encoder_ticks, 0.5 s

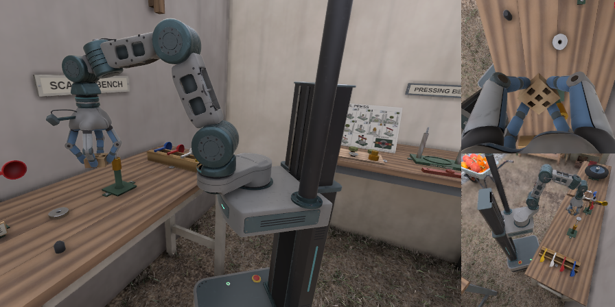R joints -33 57 15 96 0 69 65, 550 -67 179, 1 0 -100, 2 -100 0, 50, tips 0 -33 157, 35 0 157, 0 36 157, -34 0 157. Torso joints 574. Base. Camera 311 680 444, -24 -91 -33, -97 24 4
1675,2695,2217,3141,2049,2830,2785,50,0,-33,157,35,0,157,0,36,157,-34,0,157,574,0,0,2048

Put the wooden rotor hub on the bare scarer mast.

1800,2682,2213,2997,2068,2982,2836,36,0,-22,153,17,0,151,0,17,151,-17,0,150,574,0,0,2048
